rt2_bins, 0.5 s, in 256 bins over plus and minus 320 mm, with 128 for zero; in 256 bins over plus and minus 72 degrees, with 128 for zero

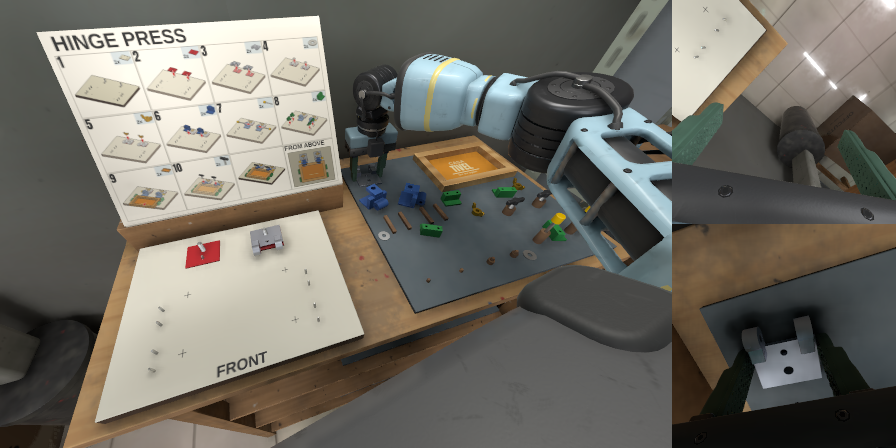R 650 -331 21, 0 0 -100, -19 -98 0, 59. L 399 308 241, -1 0 -100, -42 91 0, 110. Base. Head -25 48. Camera 199 -33 419, 61 -28 -74, -42 -91 0

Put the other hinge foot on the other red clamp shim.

0 123 129 144 128 128 130 141 128 128 128 128 128 128 0 128 128 128 128 128
